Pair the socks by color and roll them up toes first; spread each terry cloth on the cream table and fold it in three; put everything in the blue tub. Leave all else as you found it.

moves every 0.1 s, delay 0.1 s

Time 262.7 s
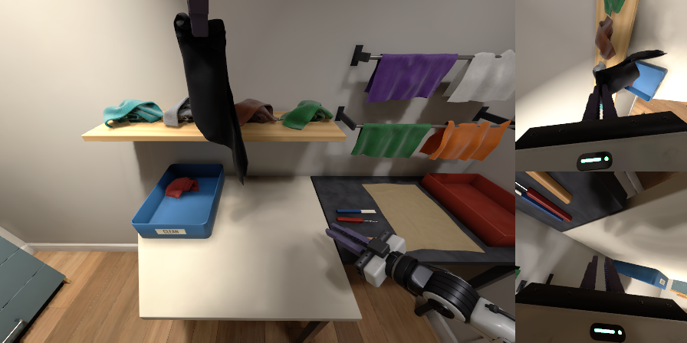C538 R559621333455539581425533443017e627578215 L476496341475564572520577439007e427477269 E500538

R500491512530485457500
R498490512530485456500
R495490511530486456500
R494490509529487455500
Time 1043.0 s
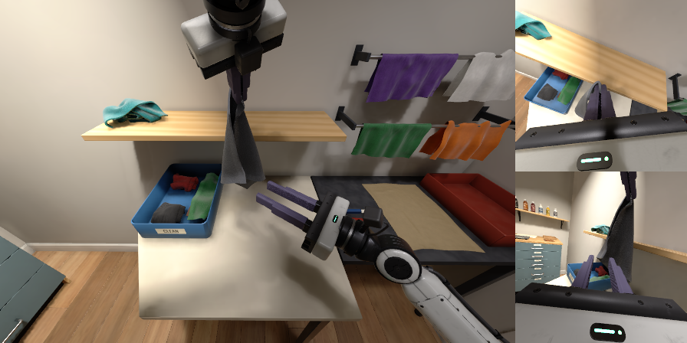C538 R502571324418495557557496582036e603603232 L490526352493571570587470539003e424491283 E500538

R498499501499500501500
R500500500
hold
hold
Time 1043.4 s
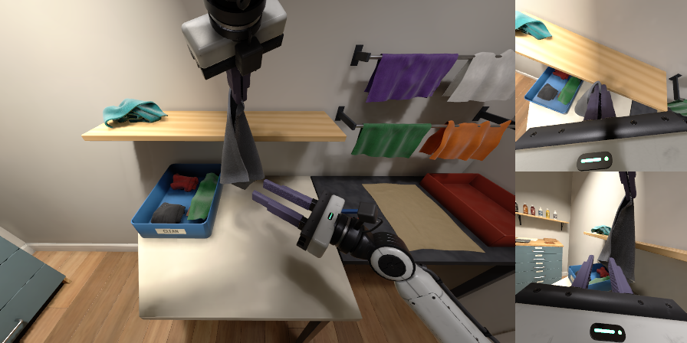C538 R501570325418495557557499582036e599605234 L490526352493571570587470540003e424491283 E500538

hold
hold
hold
hold
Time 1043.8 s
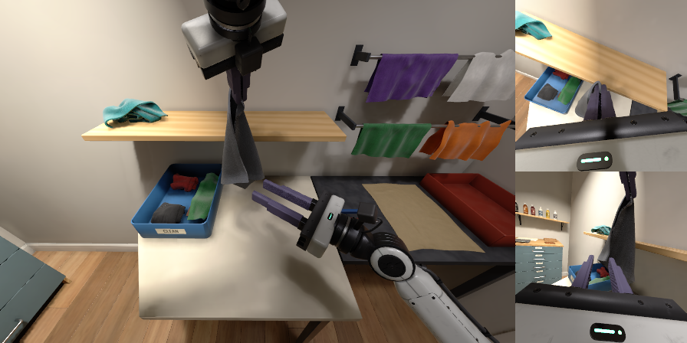C538 R501570325418495557557499582036e599605234 L490526352493571570587470540003e424491283 E500538

hold
hold
hold
hold
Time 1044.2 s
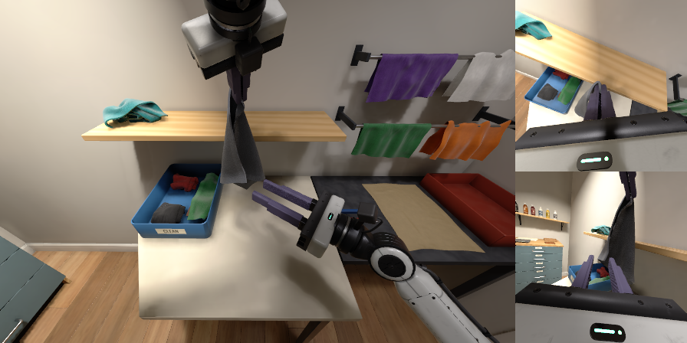C538 R501570325418495557557499582036e599605234 L490526352493571570587470540003e424491283 E500538

hold
hold
hold
hold
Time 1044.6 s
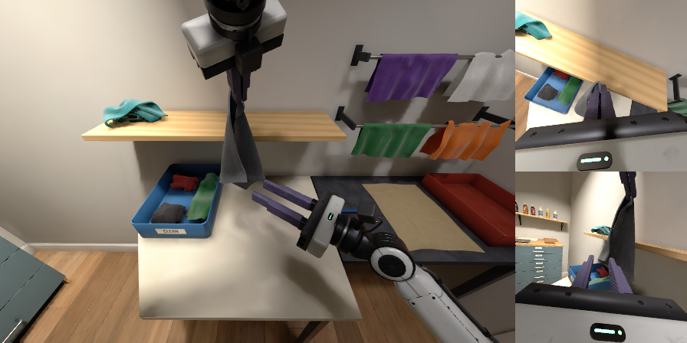C538 R501570325418495557557499582036e599605234 L490526352493571570587470540003e424491283 E500538

hold
hold
hold
hold
R499501503501498501495
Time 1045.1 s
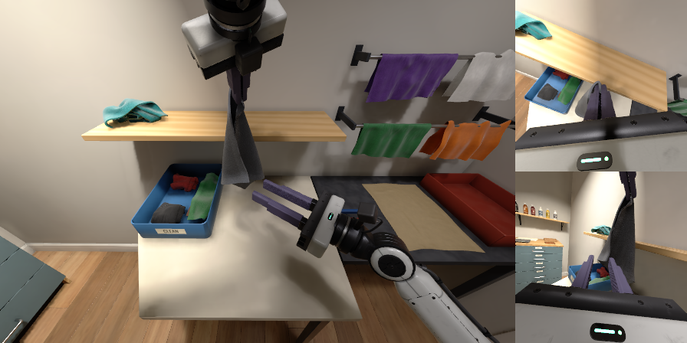C538 R501570325418495557557499582036e599605234 L490526352493571570587470540003e424491283 E500538

R498502507502496502500
R497503512503494503500
R495503515504493503500
R494502514503493503500
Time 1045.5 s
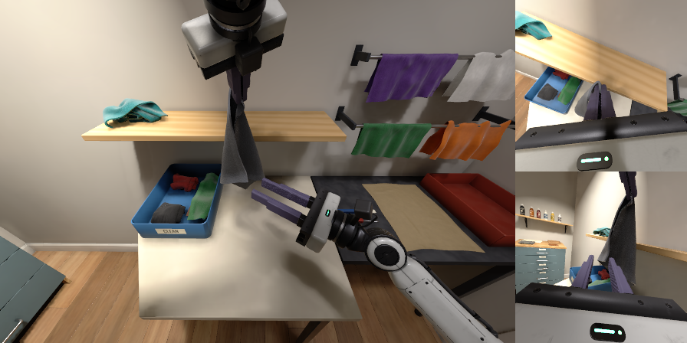C538 R500571328415491551552498586036e603602239 L490526352493571570587470540003e424491283 E500538

R492500511502494503500
R490498509502497501500
R487498509
R485498508
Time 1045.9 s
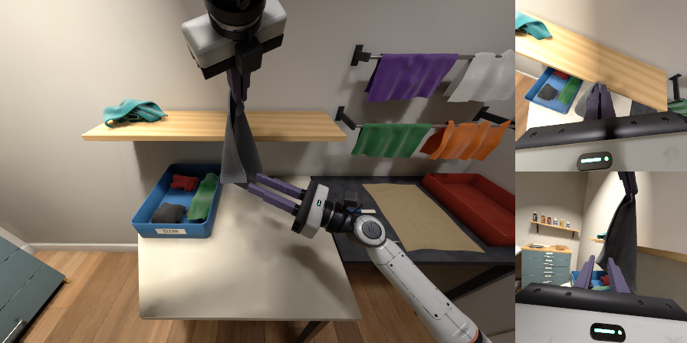C538 R496571333411486544545496589031e596604245 L490526352493571570587470540003e424491283 E500538

R484498507
R486497504
R489498502
R495499501
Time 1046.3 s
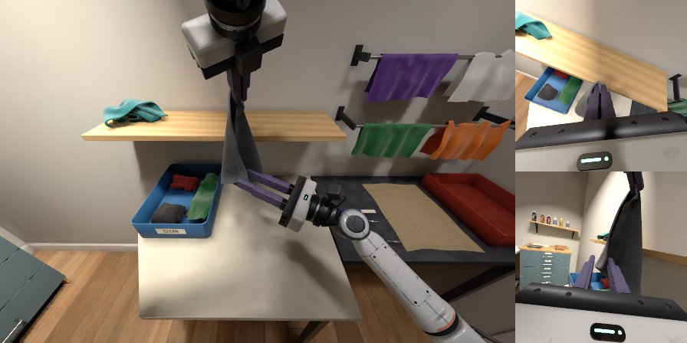C538 R490570336411486544545496589031e593604250 L490526352493571570587470540003e424491283 E500538

hold
R500500500
hold
hold
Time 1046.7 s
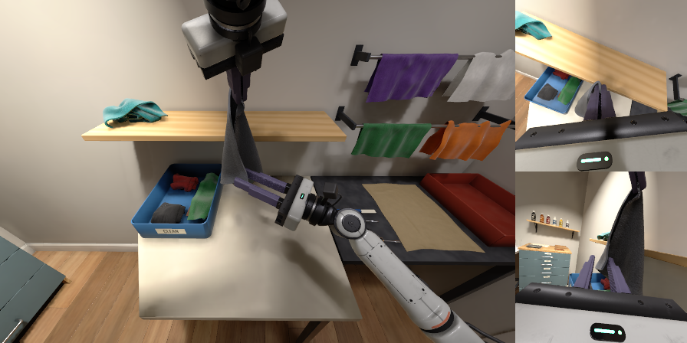C538 R488570336411486544545496589031e592604251 L490526352493571570587470540003e424491283 E500538

hold
hold
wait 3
R500500500500500500492
hold
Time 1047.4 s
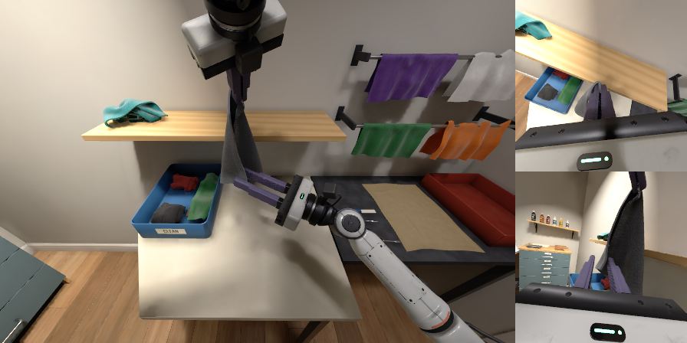C538 R488570336411486544545496589031e592604251 L490526352493571570587470540003e424491283 E500538

hold
R500500500500500500492
hold
R500500500500500500494
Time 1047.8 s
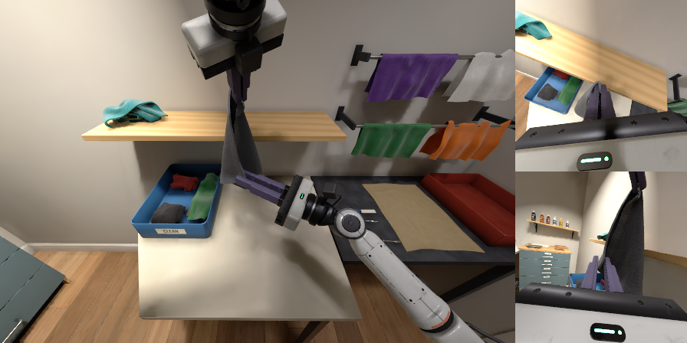C538 R488570336411486544545496589015e592604251 L490526352493571570587470540003e424491283 E500538

hold
R500500500500500500497
hold
R500500500500500500497
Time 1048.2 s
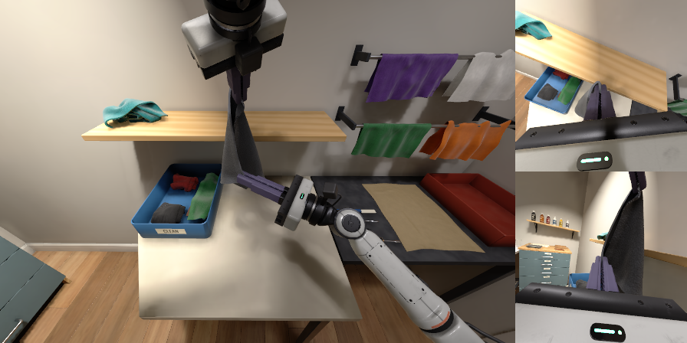C538 R488570336411486544545496589003e592604251 L490526352493571570587470540003e424491283 E500538

hold
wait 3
L500500500500499497500
R500501500 L499501500499499493500
R500502500 L498502500499499488500
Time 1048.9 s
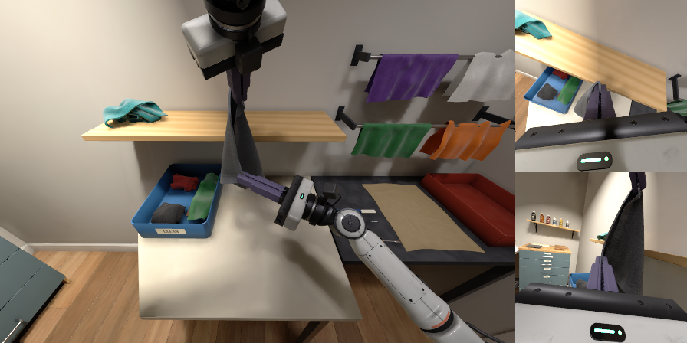C538 R488570336411486544545496589003e592604251 L490526352493571570586468540003e424491283 E500538

R500502500 L498503501499499485500
R500502501 L498503501498498485500
R501502501 L498502500497498485500
L499502500497498484500
